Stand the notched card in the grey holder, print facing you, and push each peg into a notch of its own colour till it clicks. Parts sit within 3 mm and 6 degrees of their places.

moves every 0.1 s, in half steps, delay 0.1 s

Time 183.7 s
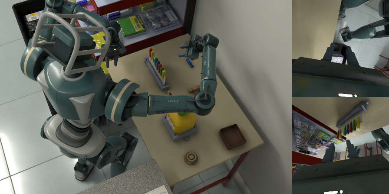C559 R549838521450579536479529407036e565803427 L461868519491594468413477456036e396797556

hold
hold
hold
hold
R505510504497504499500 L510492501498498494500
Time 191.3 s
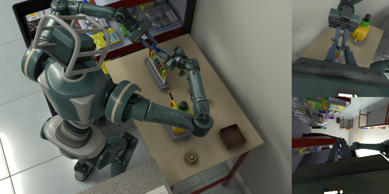C559 R519834518427528562442522421015e563815408 L517826518573555459441521422027e404801555

hold
L500500500500500500473
hold
hold
hold
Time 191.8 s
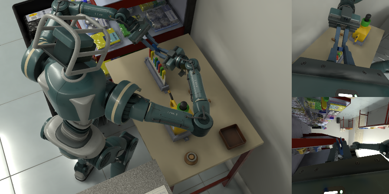C559 R519834518427528562442522421015e563815408 L518826518573555459441521422016e404802554

R500500500500500500510
hold
hold
hold
R502500499500500500511
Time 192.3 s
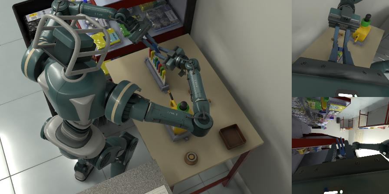C559 R519834518427528562442522421025e563815408 L518826518573555459441521422015e404802554

R511496491 L494490502
R523490480 L489482502
R540484466 L487482506502502503500
R550480457 L488490511503506508500
R545482460 L496512519507510514500
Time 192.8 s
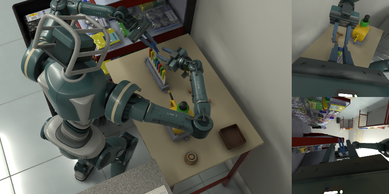C559 R524832514427528562442522421036e562812404 L516824518572555459440520423015e403800555

R533488470 L504536524511516519500
R517494486 L507550529513520523500
R505498497 L507554532514520524500
L506554530517520525500
L506554530517520525500
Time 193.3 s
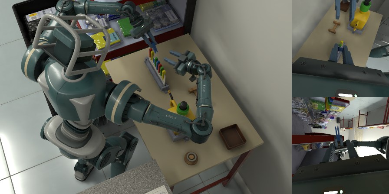C559 R532829508427528562442522421036e561809399 L516832525555571455426515434015e412801552

L507554532515520526500
L508552533515520526500
L507550532516520523500
L505544528515516522500
L503540519510510515500
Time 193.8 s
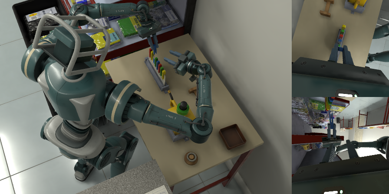C559 R532829508427528562442522421036e561809399 L518846533528586458413504452015e429801544

L502536511506506508500
L501528504
L501516502
L500508500
hold
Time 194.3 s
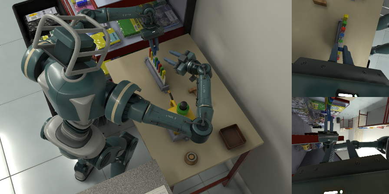C559 R532829508427528562442522421036e561809399 L518855536519590461410500457015e435804540

hold
hold
L501500497495500496500
L500502493489500495500
L499512496
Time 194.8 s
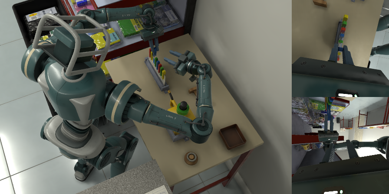C559 R532829508427528562442522421036e561809399 L519855535520589459410500457015e435805540

L501522497
L501532497
L499540498
L500540500
L500536500
